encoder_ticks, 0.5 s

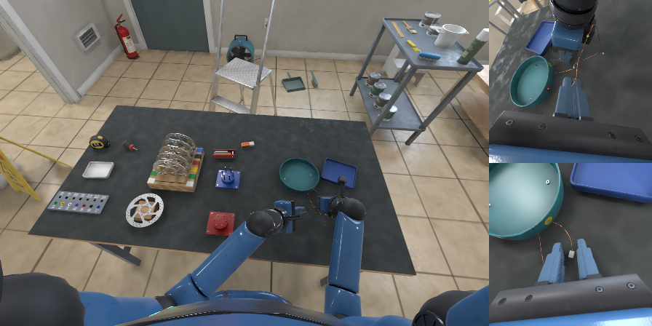R joints 17 -6 105 12 -66 160, 511 -302 820, 57 2 -82, 3 -100 0, 24. L joints -46 -1 104 10 -49 123, 425 -182 899, 47 -67 -58, -81 -7 -58, 2. Torso joints 695. Base. Camera 103 3 1611, 59 2 -81, 4 -100 0
2238,1977,3238,2182,1302,3864,24,1526,2032,3231,2161,1495,3447,2,695,0,0,2048

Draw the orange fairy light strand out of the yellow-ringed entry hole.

2239,1978,3228,2183,1311,3862,24,1526,2033,3230,2162,1495,3447,0,695,0,0,2048
